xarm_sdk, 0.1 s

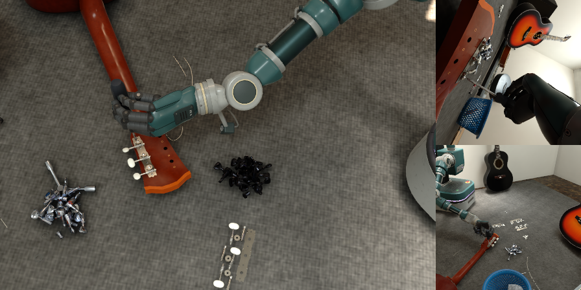R 593 -568 147, 48 -85 -21, 88 46 11, 19, tips 5 28 123, 22 61 125, 4 63 126, -12 64 123, -27 59 109. Camera 823 -87 1004, -34 -33 -88, -80 60 8
arm.set_servo_cartesian([592.9, -567.8, 146.9, 151.8, 75.9, 90.3])
arm.set_gripper_position(165)
arm.move_thumb(5.0, 28.2, 123.2)
arm.move_index(21.6, 60.7, 124.9)
arm.move_middle(4.1, 63.0, 126.0)
arm.move_ring(-12.0, 63.9, 123.2)
arm.move_little(-26.5, 59.4, 109.1)

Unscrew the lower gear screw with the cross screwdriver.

arm.set_servo_cartesian([592.7, -571.1, 147.7, 163.0, 75.7, 85.0])
arm.set_gripper_position(34)
arm.move_thumb(10.3, 51.0, 116.0)
arm.move_index(20.2, 50.5, 121.8)
arm.move_middle(4.6, 56.3, 123.7)
arm.move_ring(-12.5, 61.0, 122.0)
arm.move_little(-26.6, 59.3, 109.1)
